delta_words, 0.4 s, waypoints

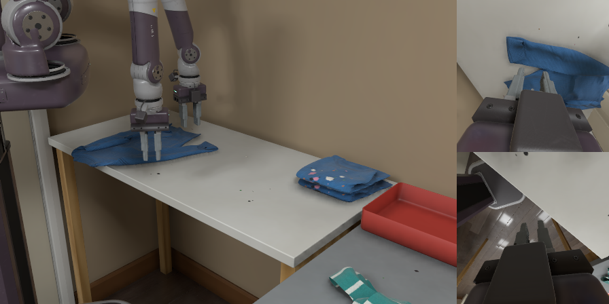R -201 507 1202, -1 100 -1, 99 1 11, 22. L -123 527 1520, -1 100 -1, -87 -1 -49, 36. Base. Camera 624, 0 38 92, 100 0 0

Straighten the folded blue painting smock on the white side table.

R right 0 L right 62 down 40 away 16 ccw 5 B500500500
